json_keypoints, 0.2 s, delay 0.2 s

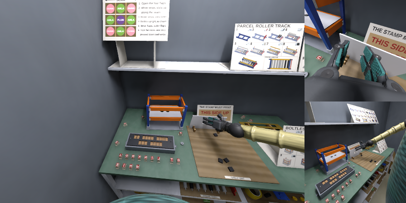R 773 -389 191, 80 34 -49, 31 -94 -15, 43. Base. Camera 137 7 806, 81 8 -58, 10 -100 0
{"arm": {"points": [676.6, -430.0, 249.2, 763.1, -359.1, 195.5, 782.6, -418.7, 185.7]}, "base": [0.0, 0.0, 0.000]}

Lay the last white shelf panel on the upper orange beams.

{"arm": {"points": [680.5, -439.7, 164.8, 785.1, -404.3, 108.2, 787.2, -467.7, 107.9]}, "base": [0.1, 0.0, 0.000]}
